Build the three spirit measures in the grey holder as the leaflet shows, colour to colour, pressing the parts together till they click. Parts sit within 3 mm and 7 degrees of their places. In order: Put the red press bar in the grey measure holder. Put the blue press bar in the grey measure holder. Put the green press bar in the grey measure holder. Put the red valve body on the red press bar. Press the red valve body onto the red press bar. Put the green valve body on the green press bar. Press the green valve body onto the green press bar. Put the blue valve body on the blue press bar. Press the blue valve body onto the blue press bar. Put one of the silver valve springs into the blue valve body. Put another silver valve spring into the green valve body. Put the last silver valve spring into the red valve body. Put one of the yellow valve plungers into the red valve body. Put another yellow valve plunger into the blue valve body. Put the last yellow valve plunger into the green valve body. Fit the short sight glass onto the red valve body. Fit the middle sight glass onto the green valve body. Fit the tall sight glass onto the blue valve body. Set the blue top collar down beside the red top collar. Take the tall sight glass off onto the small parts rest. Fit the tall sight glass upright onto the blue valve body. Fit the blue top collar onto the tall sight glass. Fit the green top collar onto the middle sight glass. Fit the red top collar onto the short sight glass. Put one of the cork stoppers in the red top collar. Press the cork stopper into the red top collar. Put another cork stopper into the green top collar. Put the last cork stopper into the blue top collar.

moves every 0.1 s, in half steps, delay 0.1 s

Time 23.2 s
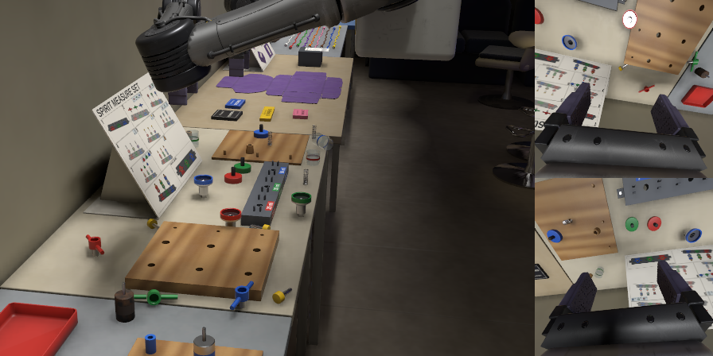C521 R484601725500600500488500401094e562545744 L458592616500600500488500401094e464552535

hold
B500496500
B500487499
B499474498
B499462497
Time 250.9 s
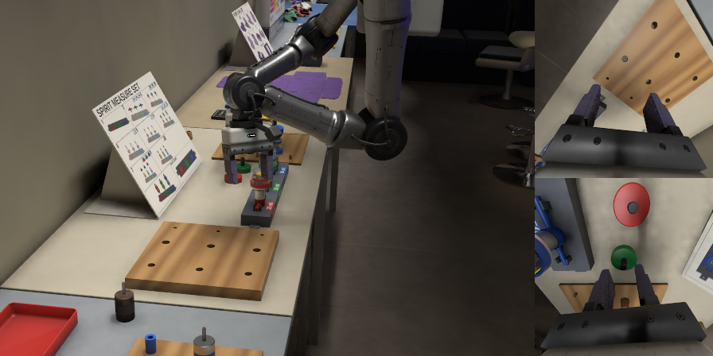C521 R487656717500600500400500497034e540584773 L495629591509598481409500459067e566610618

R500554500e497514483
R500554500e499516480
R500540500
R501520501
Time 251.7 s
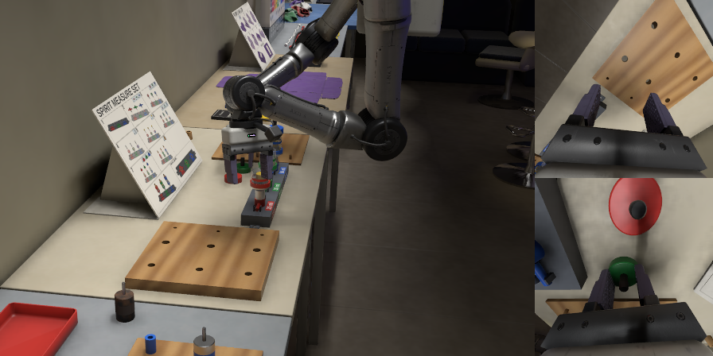C521 R487667717500600500400500497034e540588769 L495629591509598481409500459067e566610618

hold
hold
hold
hold
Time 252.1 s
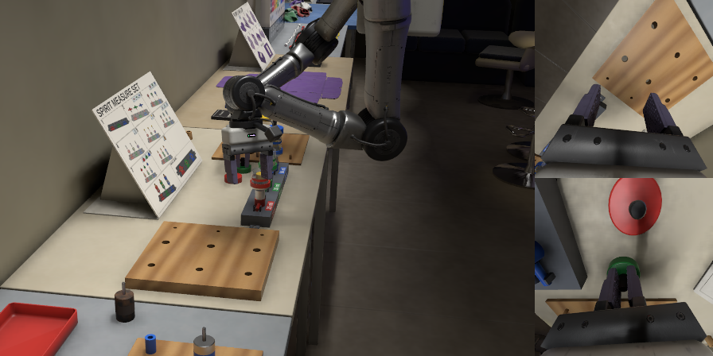C521 R487667717500600500400500497011e540588769 L495629591509598481409500459067e566610618

hold
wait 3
R500474500
R500442500
R499410501
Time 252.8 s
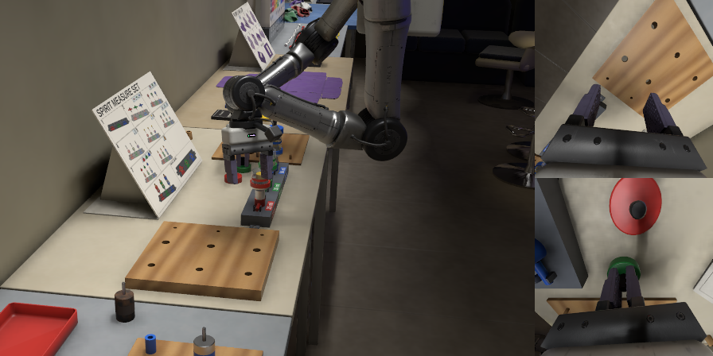C521 R487663716500600500400500497011e540586772 L495629590509598481409500459067e566610618

R499390501e490462537
R499378499e484458534
R501378490e481464526
R516396460501496499500e475482504
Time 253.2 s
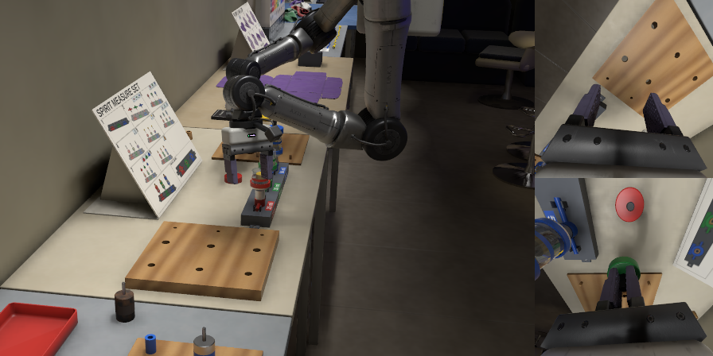C521 R487639716500600500400500497011e538578779 L495629591509598481409500459067e566610618

R528420427501492499500e467502477
R535454399500490500500e463522449
R541482384499488499500e463536429
R545496380499488499500e467540416
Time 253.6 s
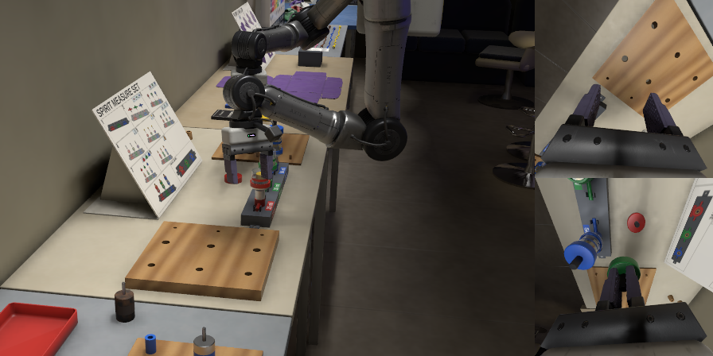C521 R493624700500600500400500491011e530582770 L495629591509598481409500459067e566610618

R545500383500488500500e471540412
R540510394500488500500e478536416
R533524413500490500500e488532428
R523536444500494500500e500522453
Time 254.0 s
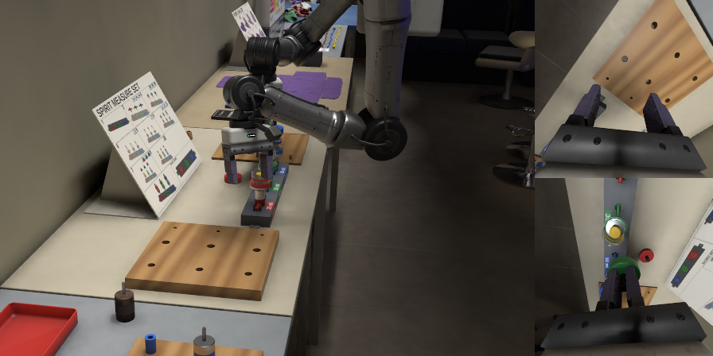C521 R502626676500600500402500482011e525589752 L495629591509598481409500459067e566610618

R511542471
R503528491
R501510499
hold
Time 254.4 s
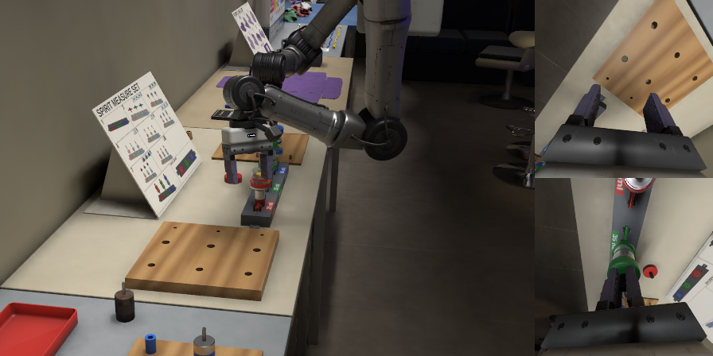C521 R504633670500600500402500480011e527592748 L495629591509598481409500459067e566610618

hold
R500508500
R499514501503498500500
R500518500
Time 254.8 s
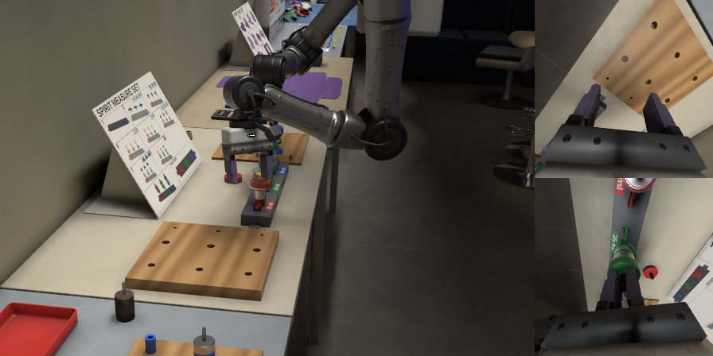C521 R504634670500600501402501480011e527592748 L495629591509598481409500459067e566610618

R500518500501500501500
R500518500
R500516500
R501518501
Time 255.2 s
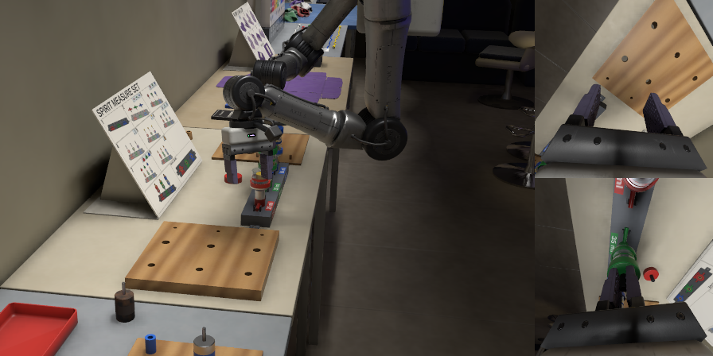C521 R504637670500600501402500480011e528592747 L494629591509598481409500459067e566610619

R501522501
hold
hold
hold
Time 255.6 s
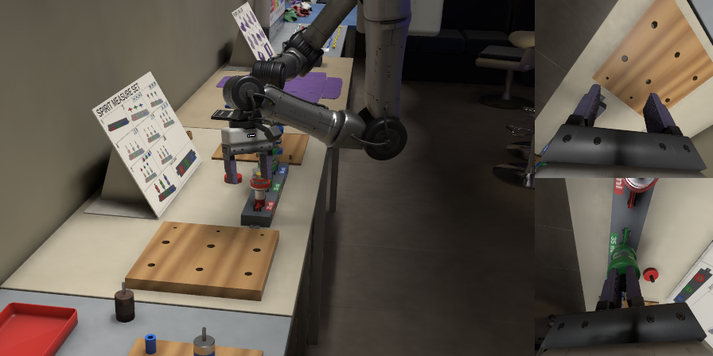C521 R504637670500600501402500479011e528593747 L494630591509598481409500459067e566610618

R503510503
R503502503500500500516
R501500501
hold
hold
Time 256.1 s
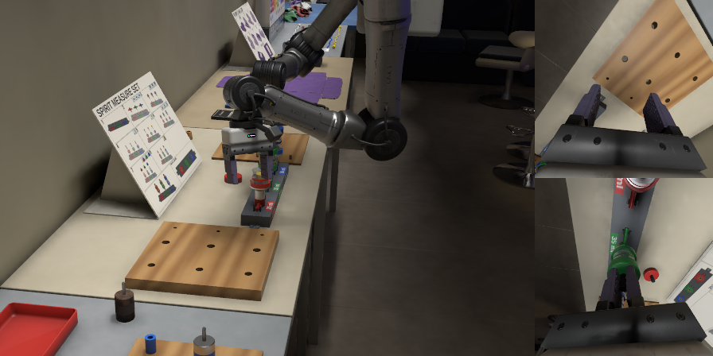C521 R504637670500600501402500479013e528593747 L495629591509598481409500459067e566610618

hold
hold
hold
hold
R499470501500500500507e486490503
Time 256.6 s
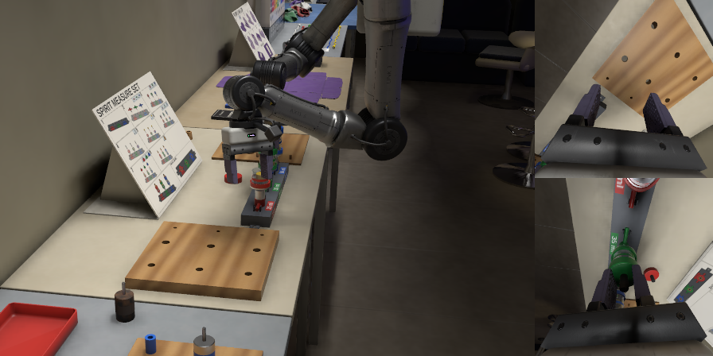C521 R504637670500600501402500479027e528593747 L495629591509598481409500459067e566610618

R494444506500498500500
R475442526491486497500
R456462549483474495500
R441508568477466492500
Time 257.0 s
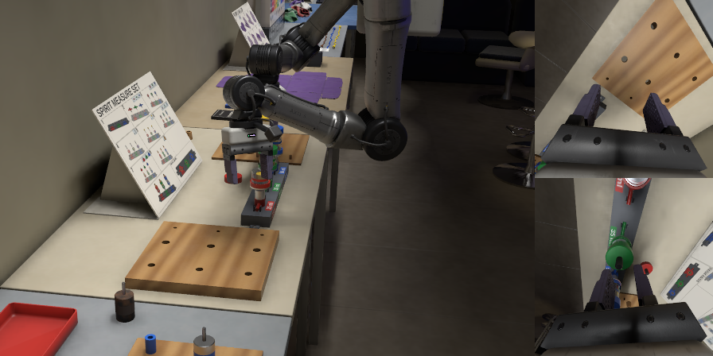C521 R499626675502600495405500470034e524587755 L495629590509598481409500459067e566610618

R436552574474462489500
R436572574474460487500
R437572572476462488500
R448572561480468489500
